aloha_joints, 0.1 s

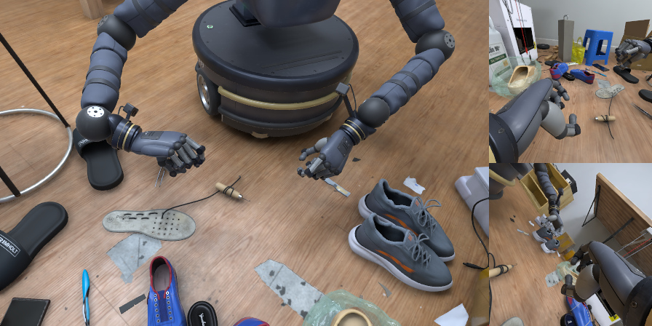R joints -26 48 28 93 126 -69 -103, 399 -411 198, 50 39 -78, 29 77 57, 12, tips 18 28 106, 18 66 108, 6 43 74, -10 40 66, -21 39 60. L joints 52 20 -84 89 71 -20 31, 448 -158 162, -32 -63 -71, -77 61 -18, 19, tips 17 -23 107, 17 -70 108, 6 -43 74, -10 -41 66, -22 -40 60. Torso joints 21. Camera 835 -517 765, -56 30 -77, 40 91 7
[0.902, 0.341, -1.472, 1.555, 1.232, -0.349, 0.547, 0.20, 0.017, -0.023, 0.107, 0.017, -0.070, 0.108, 0.006, -0.043, 0.074, -0.010, -0.041, 0.066, -0.022, -0.040, 0.060, -0.459, 0.830, 0.488, 1.631, 2.204, -1.208, -1.797, 0.12, 0.018, 0.028, 0.106, 0.018, 0.066, 0.108, 0.006, 0.043, 0.074, -0.010, 0.040, 0.066, -0.021, 0.039, 0.060, 0.021]

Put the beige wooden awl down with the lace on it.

done
